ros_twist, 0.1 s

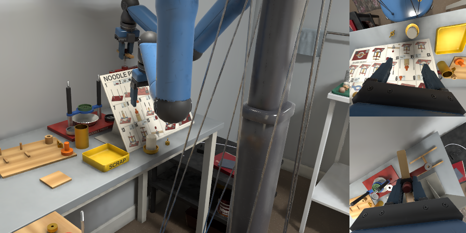R 619 -137 283, 20 -7 -98, -33 -94 0, 27. L 332 40 188, 17 -12 -98, 35 93 -5, 78. Base. Camera -467 909 595, 56 -74 -37, -78 -62 6

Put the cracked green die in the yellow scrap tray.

right_twist: {linear: {x: 0.000, y: 0.000, z: 0.000}, angular: {x: 0.00, y: 0.00, z: 0.00}}
right_gripper: {position: 0.000}
left_twist: {linear: {x: 0.159, y: -0.012, z: 0.203}, angular: {x: -0.10, y: -0.37, z: -0.25}}
left_gripper: {position: 0.078}
cmd_vel: {linear: {x: 0.000, y: 0.000}, angular: {z: 0.00}}
